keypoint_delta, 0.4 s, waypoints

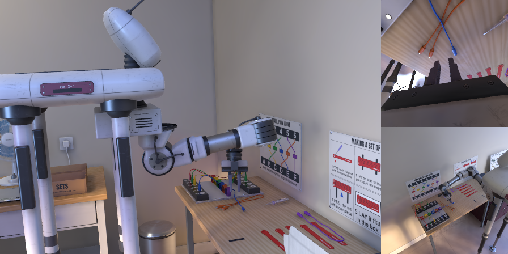R 165 524 1569, -4 94 -34, 100 1 -9, 22. Base. Camera 608, -1 16 99, 100 5 0

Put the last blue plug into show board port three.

R519538494518482453518481467 B500500500
